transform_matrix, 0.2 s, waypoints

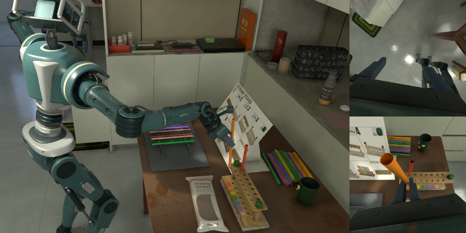R 434 -640 1004, 54 -35 -77, -35 -92 17, 10. L 353 441 1096, 0 0 -100, 0 -100 0, 110. Base. Camera -463 -1267 1766, 58 63 -52, 75 -66 4
right matrix: 0.764 -0.348 0.543 0.434 -0.175 -0.922 -0.345 -0.640 0.620 0.169 -0.766 1.004; gripper: 0.010
left matrix: 1.000 0.000 0.001 0.353 0.000 -1.000 -0.001 0.441 0.001 0.001 -1.000 1.096; gripper: 0.110
base: 0.000 0.000 0.000

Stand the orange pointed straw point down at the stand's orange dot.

right matrix: 0.684 -0.475 0.553 0.445 -0.343 -0.879 -0.330 -0.685 0.643 0.036 -0.765 1.004; gripper: 0.008
left matrix: 1.000 0.001 0.000 0.353 0.001 -1.000 0.000 0.441 0.000 0.000 -1.000 1.096
